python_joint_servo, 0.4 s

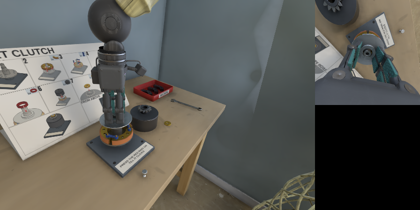R joints 132 11 5 88 -17 -45 10, 836 -294 130, 0 -1 -100, 5 100 -1, 40. Torso joints 669. Camera 804 76 375, -20 -84 -50, -98 18 10
arm.servo_j([2.298, 0.200, 0.085, 1.540, -0.289, -0.779, 0.170])
arm.gripper.move(0.040)
torso.move(0.669)

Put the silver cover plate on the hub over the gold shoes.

arm.servo_j([2.286, 0.199, 0.084, 1.538, -0.290, -0.768, 0.170])
arm.gripper.move(0.035)
